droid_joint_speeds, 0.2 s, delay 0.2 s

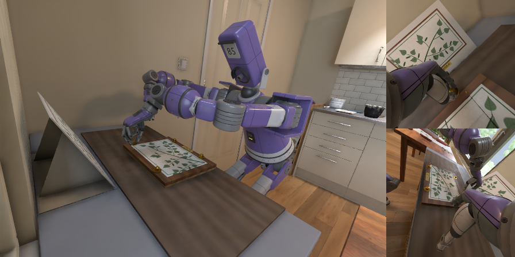R joints 142 79 -96 97 123 -76 -53, 481 -333 130, -1 0 -100, 36 93 0, 96, tips 15 -11 123, 24 105 124, 6 105 125, -10 40 66. L joints 127 2 -85 71 56 -79 66, 638 -110 85, -2 0 -100, -100 9 2, 8, tips 15 -34 124, 24 -58 126, 6 -56 124, -10 -43 56. Torso joints 254. Base. Camera 838 597 383, -54 -79 -30, -84 54 11

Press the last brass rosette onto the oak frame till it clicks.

[0.00, 0.00, 0.00, 0.00, 0.00, 0.00, 0.00, 0.00, 0.000, 0.000, 0.000, 0.000, 0.000, 0.000, 0.000, 0.000, 0.000, 0.000, 0.000, 0.000, -0.05, -0.07, -0.02, -0.07, -0.05, 0.03, 0.02, 1.00, -0.005, 0.004, 0.004, 0.001, 0.007, -0.004, 0.000, 0.000, 0.000, 0.000, 0.000, 0.000, 0.000, 0.000, 0.000, 0.00]
